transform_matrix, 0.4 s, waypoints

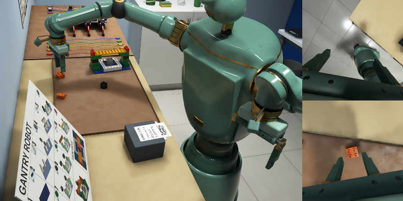R 536 -557 877, 0 1 -100, 4 -100 -1, 48. L 361 356 1037, 0 0 -100, 9 -100 0, 110. Base. Camera 943 635 1563, -52 -64 -57, -81 58 9
right matrix: 0.999 0.043 -0.002 0.536 0.043 -0.999 0.013 -0.557 -0.002 -0.013 -1.000 0.877; gripper: 0.048
left matrix: 0.996 0.093 0.001 0.361 0.093 -0.996 0.003 0.356 0.001 -0.003 -1.000 1.037; gripper: 0.110
base: 0.000 0.000 0.000

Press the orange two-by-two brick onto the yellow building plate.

right matrix: 0.999 0.042 0.013 0.537 0.042 -0.999 0.009 -0.558 0.013 -0.008 -1.000 0.875
left matrix: 0.996 0.093 0.001 0.360 0.093 -0.996 0.002 0.355 0.001 -0.002 -1.000 1.037
